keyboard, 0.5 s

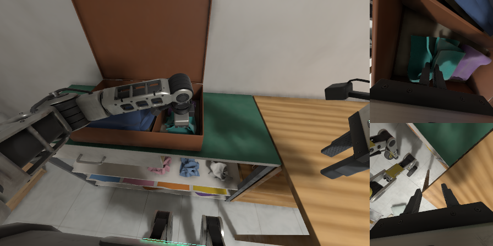R 312 251 116, 0 100 1, 60 -1 80, 50. L -14 386 348, -1 96 27, -5 -27 96, 9. Base. Head 5 48. Camera 451, 0 74 67, 100 0 0

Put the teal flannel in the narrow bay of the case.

L> f10 s9 k6 q2 x4
